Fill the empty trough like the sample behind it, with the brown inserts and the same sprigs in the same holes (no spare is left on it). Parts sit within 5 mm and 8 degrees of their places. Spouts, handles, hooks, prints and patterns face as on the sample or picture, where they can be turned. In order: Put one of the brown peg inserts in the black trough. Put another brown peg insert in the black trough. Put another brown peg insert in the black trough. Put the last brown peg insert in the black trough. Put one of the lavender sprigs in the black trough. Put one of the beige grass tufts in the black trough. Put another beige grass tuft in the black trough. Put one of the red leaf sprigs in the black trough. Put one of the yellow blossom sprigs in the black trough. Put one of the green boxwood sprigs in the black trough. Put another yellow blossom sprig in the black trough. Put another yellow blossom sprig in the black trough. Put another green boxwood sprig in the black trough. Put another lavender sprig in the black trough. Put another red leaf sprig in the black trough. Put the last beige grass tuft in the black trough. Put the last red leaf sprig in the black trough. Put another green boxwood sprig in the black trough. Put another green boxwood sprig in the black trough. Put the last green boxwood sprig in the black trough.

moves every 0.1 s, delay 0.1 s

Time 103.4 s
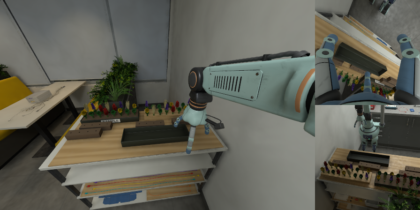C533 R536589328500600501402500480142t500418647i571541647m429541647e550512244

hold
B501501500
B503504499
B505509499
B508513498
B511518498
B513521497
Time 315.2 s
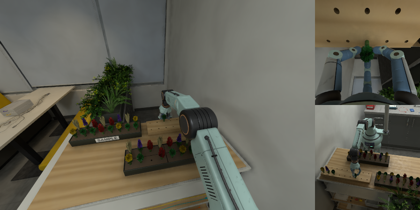C533 R513639420494595531406485530033t500474646i521512646m479512646e535562318

R500477499
R500474499
R499469495
R497466489
R492473473
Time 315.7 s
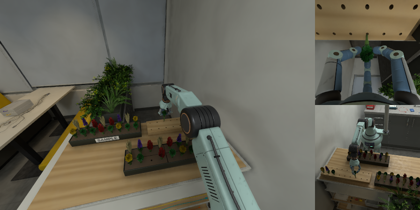C533 R512626419494595531406485530033t500475646i520512646m479512646e535558315

R488482458
R487486451
R488487451499501500500
R487487451
R487487451
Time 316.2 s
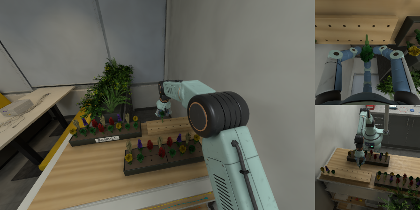C533 R507615398495595531406485530032t500475646i520512646m479512645e535536298

R487487451
R487487451
R487487451
R487487452
R487487452499501499500
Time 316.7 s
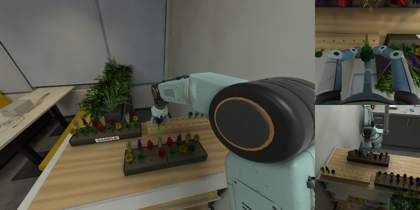C533 R500608371494595531406484530032t500475646i520512646m479512645e537522276

R487488451
R487493451
R488501452
R489517459
R491531467
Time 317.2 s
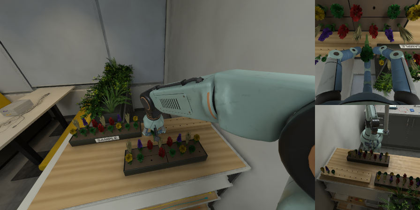C533 R493604345495595531406485531032t500475646i520512646m479512645e543515258

R494536480
R497534490
R499526497
R500518499
R500509500
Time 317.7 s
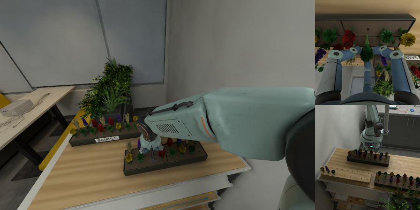C533 R490621334496595530406486531032t500475646i520512646m479512645e542515259

hold
hold
hold
hold
R499501494
R499502490
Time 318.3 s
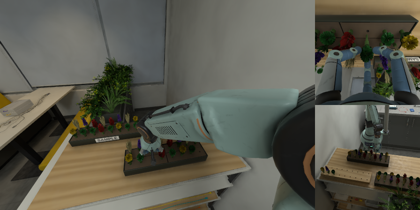C533 R490623334495595530406485531032t500475646i520512646m479512645e541515260

R499505494
R499507500
R499509504
R499509505
R500508503
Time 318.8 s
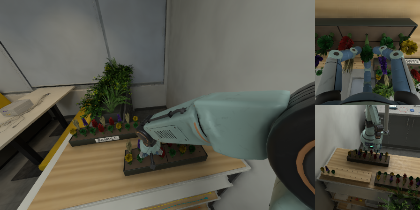C533 R490626333495595530406486531032t500475646i520512646m479512645e540516260

R500506500
R500505499
hold
hold
Ri493496497
hold
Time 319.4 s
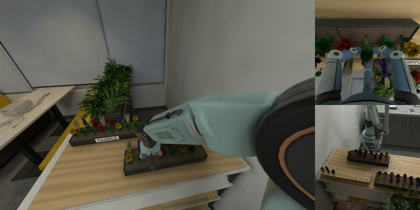C533 R490628333495595530406485531031t500475645i519512646m479512645e539516262

hold
R500505500t500507498i490494495m511494496
R500510500t500510497i486492493m514492494
R500514500m515492494
R500517500m514492494
R500517500
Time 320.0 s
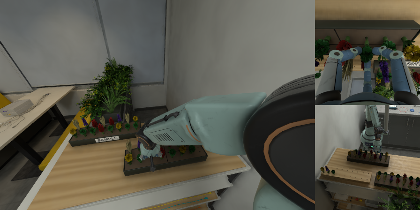C533 R490632333495595530406485531029t500476645i519511645m480512645e537517264

R501514500t500509496
R500508500
R500504499t500507497i490495495m510494495
Rt500502500i497498499m504498499
Rt500499500i501500500m499501500
